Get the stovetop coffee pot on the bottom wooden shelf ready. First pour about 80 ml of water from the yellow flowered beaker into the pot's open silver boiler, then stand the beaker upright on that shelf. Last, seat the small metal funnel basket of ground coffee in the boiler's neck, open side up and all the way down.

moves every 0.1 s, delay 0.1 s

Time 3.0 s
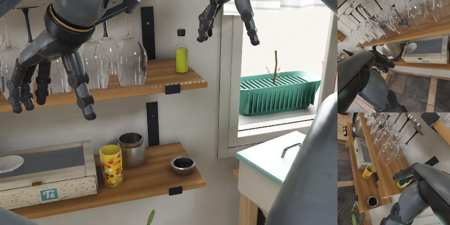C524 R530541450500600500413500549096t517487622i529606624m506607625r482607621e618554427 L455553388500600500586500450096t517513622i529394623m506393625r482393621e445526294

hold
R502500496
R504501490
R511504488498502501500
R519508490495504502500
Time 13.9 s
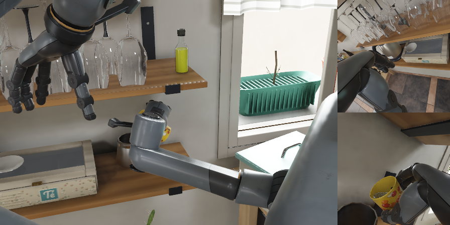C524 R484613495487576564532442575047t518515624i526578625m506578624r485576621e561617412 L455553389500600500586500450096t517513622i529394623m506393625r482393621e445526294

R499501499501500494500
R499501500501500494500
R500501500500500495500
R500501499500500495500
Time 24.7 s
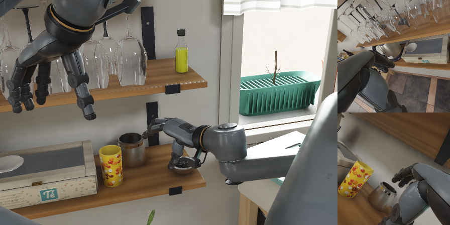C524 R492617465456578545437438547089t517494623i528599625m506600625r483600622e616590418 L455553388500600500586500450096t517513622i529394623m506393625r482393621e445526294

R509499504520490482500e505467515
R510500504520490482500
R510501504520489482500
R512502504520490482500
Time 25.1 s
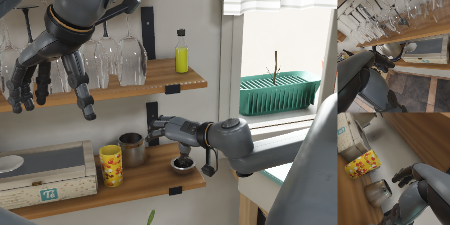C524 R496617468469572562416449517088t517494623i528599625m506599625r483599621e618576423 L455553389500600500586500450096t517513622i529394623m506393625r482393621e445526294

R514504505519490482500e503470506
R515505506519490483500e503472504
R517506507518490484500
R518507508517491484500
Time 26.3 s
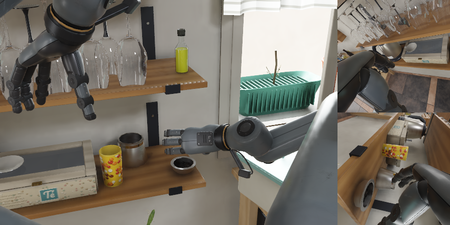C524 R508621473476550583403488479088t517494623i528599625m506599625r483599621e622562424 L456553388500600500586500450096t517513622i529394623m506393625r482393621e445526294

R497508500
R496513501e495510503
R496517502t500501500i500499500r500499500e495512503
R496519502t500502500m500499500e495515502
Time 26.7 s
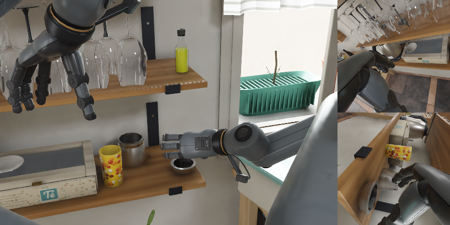C524 R507626474476550583403488480088t517494623i528598625m506599625r483598621e620566425 L455553388500600500586500450096t517513622i529394623m506393625r482393621e445526294

R497518501t500503500i500497500m500497500r500497500
R498516501t499504501m500499500
R499513501t500507501i500496501m500498500r500497500
R499510500t500501500i500499500m500500499
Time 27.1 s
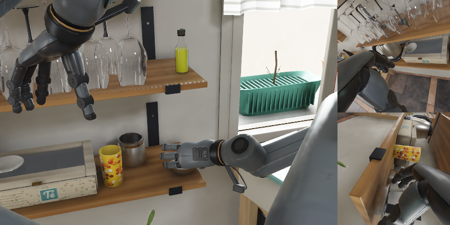C524 R506633474476550583403488480080t517499624i528595625m506597625r483596620e618573424 L456553389500600500586500450096t517513622i529394623m506393625r482393621e445526294

R499507500t500503500i500498500m500499500
R499503500t500504500i500497500m500498500
R500501500t500499500i500501500
hold
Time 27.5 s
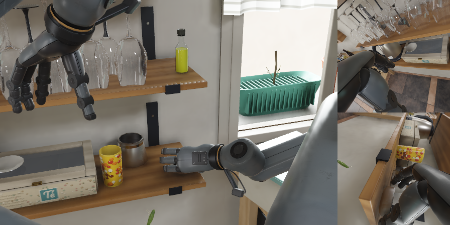C524 R506635475476550583403488480075t517502624i528593625m506595624r483595620e618575424 L455553389500600500586500450096t517513622i529394623m506393625r482393621e445526294

Rt500500499i500498499m500497500r500496501
Rt500508499i499491499m500492500r501490500
Rt500510500i499489500m500488500r501487500
Rt500512500i499487500m500488500r501488500
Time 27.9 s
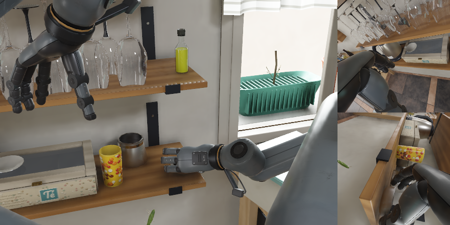C524 R506635475476550583403488480063t517507623i527586624m506587624r484585621e618575424 L456553389500600500586500450096t517513622i529394623m506393625r482393621e445526294

Rt500512500i499487500m500488500r501488500
Rt500510500i500495500m500490500r500495500
Rt500496500i500501500m500495500r500495500
Rt500500499i500498500m500501500r500495500
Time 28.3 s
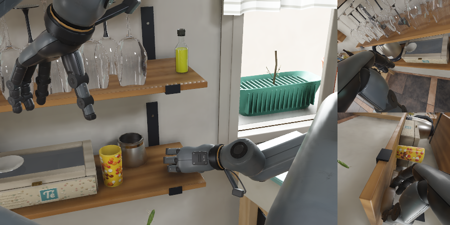C524 R506635475476550583403488480045t517515624i526579625m506574624r485575621e618575424 L456553389500600500586500450096t517513622i529394623m506393625r482393621e445526294

Rt500505500i500494500m500501500
Rt500508500m500499500
Rt500507500i500495500r500498500
Rt501507499i499494499m500497499r500498500
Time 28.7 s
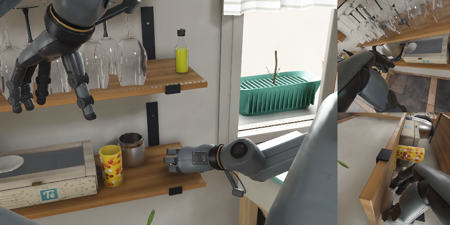C524 R506635475476550583403488480043t516516624i526577625m506575624r485570621e618575424 L456553389500600500586500450096t517513622i529394623m506393625r482393621e445526294

Rt501507499i499493499r500498500
Rm500498500r500498500
hold
hold
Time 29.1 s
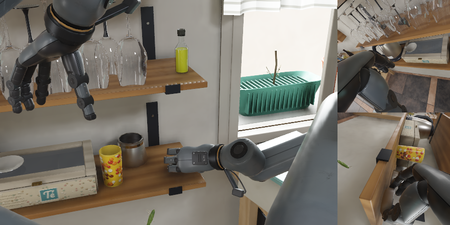C524 R506635475476550583403488480042t516516624i526576625m506572624r486568621e618575424 L456553389500600500586500450096t517513622i529394623m506393625r482393621e445526294

hold
hold
Rt501505499i500495499m500502500r500502501
Rt500495501i500505501m500511501r499513502
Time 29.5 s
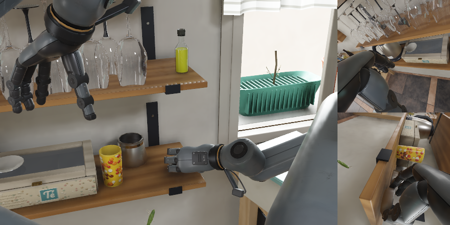C524 R506635475476550583403488480042t516516624i526576625m506572624r486568621e618575424 L456553389500600500586500450096t517513622i529394623m506393625r482393621e445526294

Rt500485501i501516501m500520501r498522501
Rt500482500i502519500m500521500r498520500
Rr499514499
Rr499509499
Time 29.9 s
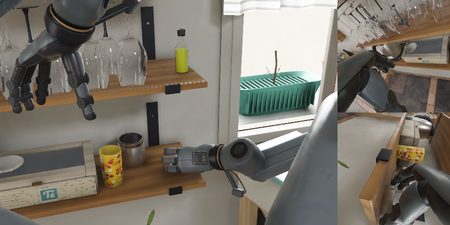C524 R506635475476550583403488480079t516499624i528595625m506595625r483591622e618575424 L456553389500600500586500450096t517513622i529394623m506393625r482393621e445526294

R500500501
R499499503
R499499505
R498499506
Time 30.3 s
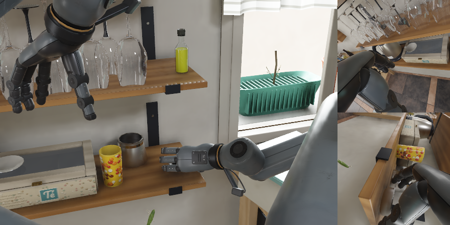C524 R505635476476550583403488480083t516497624i528596625m506596625r483596621e618575424 L456553388500600500586500450096t517513622i529394623m506393625r482393621e445526294

R498499506
R498499505
R499499504
hold
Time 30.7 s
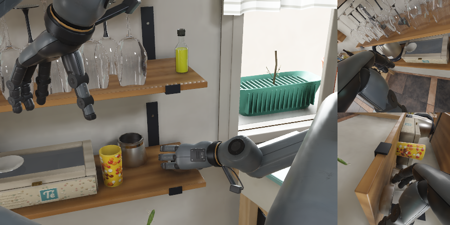C524 R505635478476550583403488480083t516497624i528596625m506596625r483596621e617576425 L455553389500600500586500450096t517513622i529394623m506393625r482393621e445526294

hold
hold
R499500501t500501500i500501500r500498500
R498500503t500505501i500499500m500498500r500495500
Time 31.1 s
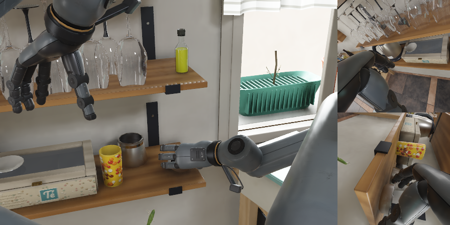C524 R505635478476550583403488480083t516497624i528597625m506596625r483596621e617576425 L456553388500600500586500450096t517513622i529394623m506393625r482393621e445526294

Rt500502500r500499500
R499500501t500506500i499494500m500493500r500496500
Rt500509500i499490500m500488500r501491500
Rt500510500i499490500m500488500r501489500
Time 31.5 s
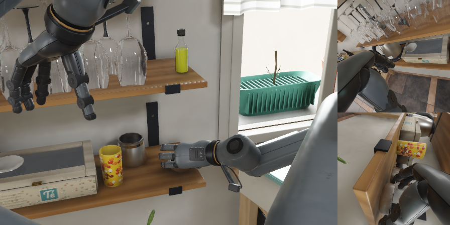C524 R504635479476550583403488480069t517504624i528590625m506589625r484590621e616576425 L456553389500600500586500450096t517513622i529394623m506393625r482393621e445526294

Rt500510500i499490500m500488500r501489500
Rt500497500i500502500m500492500r501493500
Rt500499500i500502500m500502500r500499499
Rt501505499i500497499m500500499r500497499
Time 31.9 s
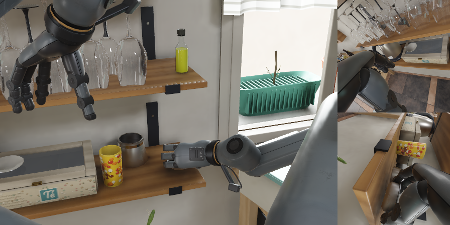C524 R504635479476550583403488480059t516508624i527587625m506578625r485579621e616576425 L456553389500600500586500450096t517513622i529394623m506393625r482393621e445526294

hold
Rm500498500
Rt500506500i500495500m500497500r500497500
Rt500505500i500495500m500497500r500496500
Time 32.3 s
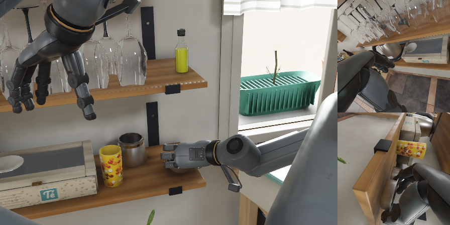C524 R504635479476550583403488480050t517514623i527582624m506578624r485577621e616576425 L456553389500600500586500450096t517513622i529394623m506393625r482393621e445526294

Rt500505500m500497500
Rt500505500i500495500m500497500r500497500
hold
Rt500505500i500495500m500498500r500498500
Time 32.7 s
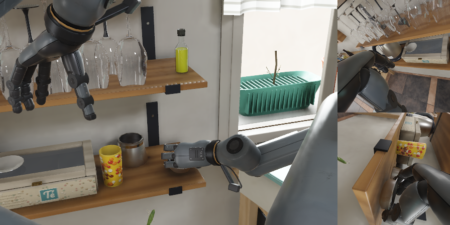C524 R504635479476550583403488480045t517516623i527581625m506574624r485573621e616576425 L456553389500600500586500450096t517513622i529394623m506393625r482393621e445526294

Rt501505500i500494500m500498500
Rr500498500
hold
Rt501506499i499494499m500499500
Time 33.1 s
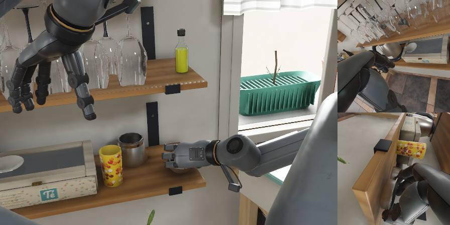C524 R504635479476550583403488480044t517516624i527581625m506572624r485571620e616576425 L456553389500600500586500450096t517513622i529394623m506393625r482393621e445526294

hold
hold
hold
hold
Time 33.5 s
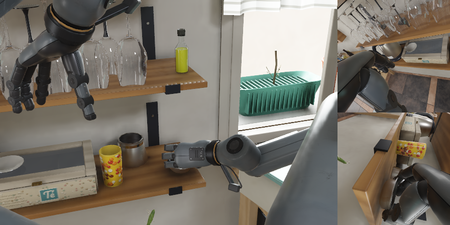C524 R504635479476550583403488480043t517517623i527580624m506572624r485570620e616576425 L456553389500600500586500450096t517513622i529394623m506393625r482393621e445526294

hold
hold
R500497500
R500494500
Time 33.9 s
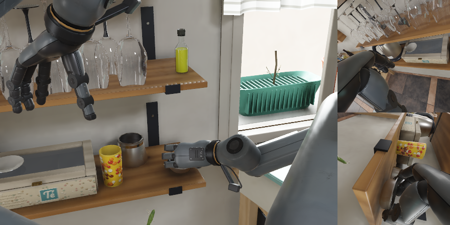C524 R504635479476550583403488480043t517517623i527580624m506572624r485570620e616576425 L456553389500600500586500450096t517513622i529394623m506393625r482393621e445526294

R500491500
R500489499e500487504
R501490500e500486504
R500492500
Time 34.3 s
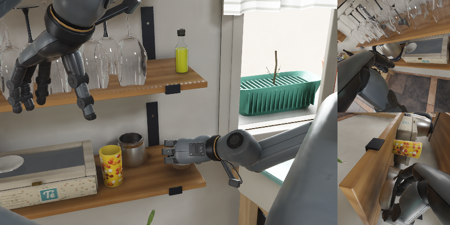C524 R504631479476550583403488480043t517517623i527580624m506572624r485570620e617571427 L456553388500600500586500450096t517513622i529394623m506393625r482393621e445526294

hold
R500499500
hold
hold
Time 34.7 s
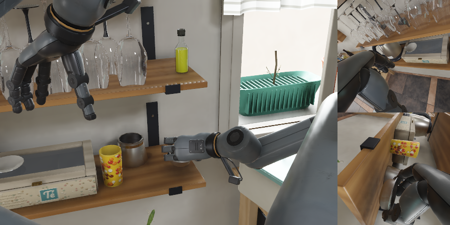C524 R504630479476550583403488480043t517517623i527580624m506572624r485570620e616570427 L456553389500600500586500450096t517513622i529394623m506393625r482393621e445526294

R495494500500498500500
R489488502500496500500
R484482505500494500500
R480478507500492500500
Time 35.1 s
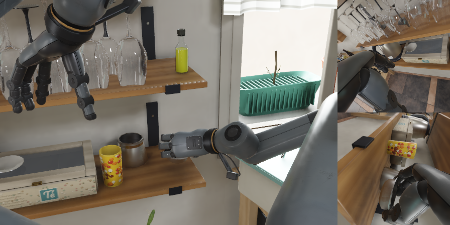C524 R500625480472550582404488474043t517517623i527580624m506572624r485570620e615568428 L456553388500600500586500450096t517513622i529394623m506393625r482393621e445526294

R480476511500490500500
R483477515500488500500
R484481519500487500500
R482486521500486500500
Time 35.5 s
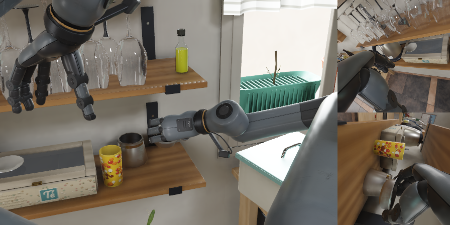C524 R491616487458550576410488458043t517517623i527580624m506572624r485570620e612576429 L456553388500600500586500450096t517513622i529394623m506393625r482393621e445526294

R477491519500487500500
R472494515499489500500
R468496510499491500500
R466497506500493500500
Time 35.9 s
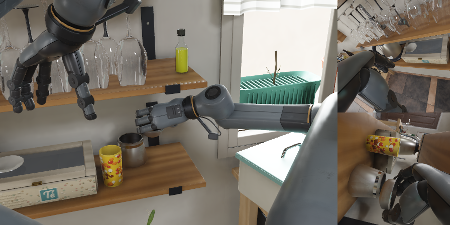C524 R480613494446550567418488444043t517517623i527580624m506572624r485570620e599586432 L455553389500600500586500450096t517513622i529394623m506393625r482393621e445526294

R469499503501495500500
R475502501500497500500
R483504500
R491504499
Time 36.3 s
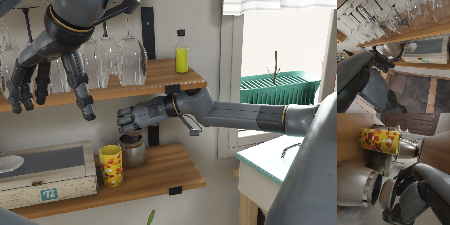C524 R468613495443550565421488439043t517517623i527580624m506572624r485570620e588588435 L455553389500600500587500450096t517513622i529394623m506393625r482393621e445526294

R497503499
hold
R500499500500499501500
R500499500
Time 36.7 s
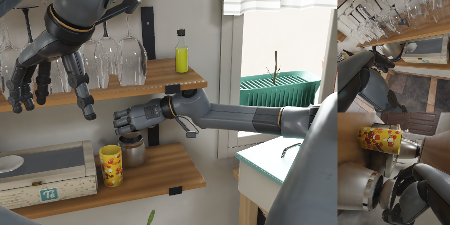C524 R467614495442550564422488439043t517517623i527580624m506572624r485570620e587589435 L456553389500600500586500450096t517513622i529394623m506393625r482393621e445526294

R500500500500500500500
hold
hold
hold
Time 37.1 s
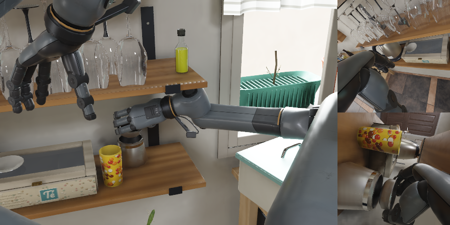C524 R467614495442550564422488439043t517517623i527580624m506572624r485570620e587589435 L456553389500600500586500450096t517513622i529394623m506393625r482393621e445526294

hold
hold
hold
hold
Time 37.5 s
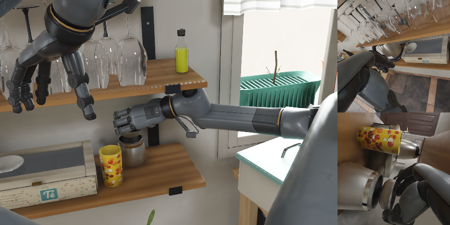C524 R467614495442550564422488439043t517517623i527580624m506572624r485570620e587589435 L455553389500600500586500450096t517513622i529394623m506393625r482393621e445526294

R500502500
R500503500
R500505500
R500506500
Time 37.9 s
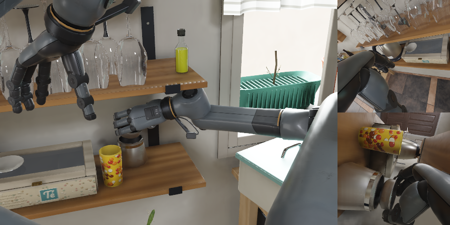C524 R467615495442550564422488439043t517517623i527580624m506572624r485570620e586590435 L456553389500600500586500450096t517513622i529394623m506393625r482393621e445526294

R500507500
R500506499
R500505499
R500503500
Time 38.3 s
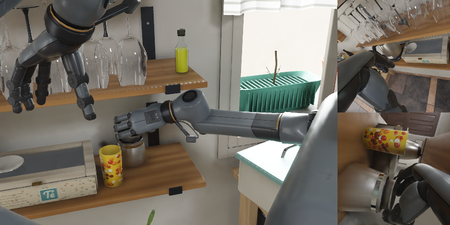C524 R467618495442550564422488439043t517517623i527580624m506572624r485570620e586592434 L455553389500600500586500450096t517513622i529394623m506393625r482393621e445526294

R500501500
hold
hold
R500500500t500503500i500497500
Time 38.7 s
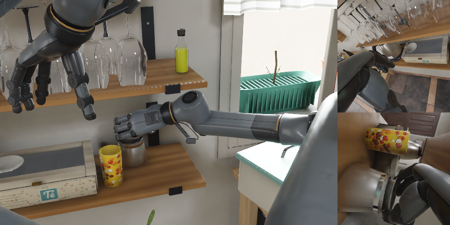C524 R467619495442550564422488439043t517517623i527580624m506572624r485570620e586592434 L455553389500600500586500450096t517513622i529394623m506393625r482393621e445526294

Rt500499500i500499500
Ri500501500m500501500r500501500
Rt500499500i500502500m500502500r500502500
Rt500498500i500503500m500503500r500503500
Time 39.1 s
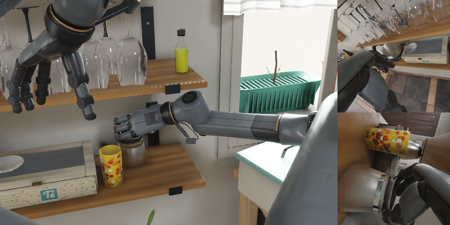C524 R467619495442550564422488439046t517515623i527582624m506573624r485571621e586592434 L455553389500600500586500450096t517513622i529394623m506393625r482393621e445526294

Rt500497500i500503500m500504500r500504500
Rt500492500i501508500m500513500r499513500
Rt500490500i501510500m500515500r499515501
Ri501507500r499513500
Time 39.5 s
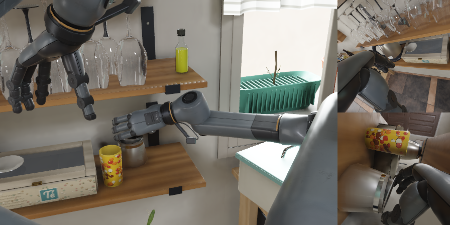C524 R467619495442550564422488439063t517508623i528590625m506585624r484583621e586592434 L456553389500600500586500450096t517513622i529394623m506393625r482393621e445526294

Ri500502500m500505500
Ri500498500
Ri500497500r500501500
R501498499t500499500i500499500m500502500r500502500
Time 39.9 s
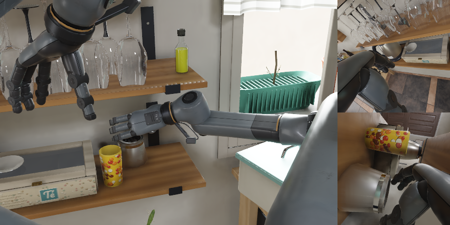C524 R467619495442550564422488439070t516503623i528591625m506590624r484590621e586592434 L456553389500600500586500450096t517513622i529394623m506393625r482393621e445526294

R501495499
R503492498t500497500i500503500m500503500r500503500
R506489497
R512489498500499500500t501497500i500503500m500503500r500503500
